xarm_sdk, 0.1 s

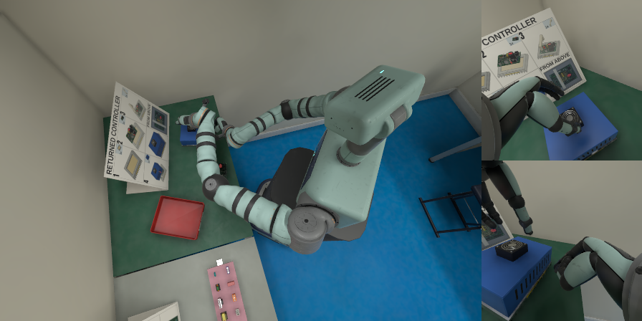R 561 -90 66, 63 17 -76, 45 -87 18, 0, tips 20 39 68, 14 42 105, 5 37 63. L 649 -42 124, 17 -37 -91, -89 -46 2, 60, tips 13 -3 105, 18 -76 106, 4 -76 105. Base. Camera 230 348 1005, 12 -34 -93, -90 -43 3
right.set_servo_cartesian([560.8, -89.8, 65.6, 166.6, -38.8, 36.0])
right.set_gripper_position(0)
right.move_thumb(19.9, 38.6, 68.4)
right.move_index(14.3, 41.9, 105.2)
right.move_middle(5.1, 36.6, 63.2)
left.set_servo_cartesian([648.7, -42.0, 124.3, 178.8, -24.2, -62.1])
left.set_gripper_position(636)
left.move_thumb(12.9, -2.8, 104.6)
left.move_index(17.7, -75.7, 105.6)
left.move_middle(3.5, -75.8, 105.3)
base.move(0.0, 0.0, 0.0)

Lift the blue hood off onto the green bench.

right.set_servo_cartesian([565.3, -86.0, 50.9, 166.6, -38.8, 36.0])
right.move_thumb(19.5, 37.4, 67.6)
right.move_index(14.2, 40.0, 104.5)
right.move_middle(5.2, 36.7, 62.5)
left.set_servo_cartesian([647.3, -40.7, 106.5, 178.0, -24.1, -61.8])
left.set_gripper_position(635)
left.move_thumb(12.9, -3.2, 104.0)
left.move_index(17.7, -76.1, 105.0)
left.move_middle(3.5, -76.5, 105.3)
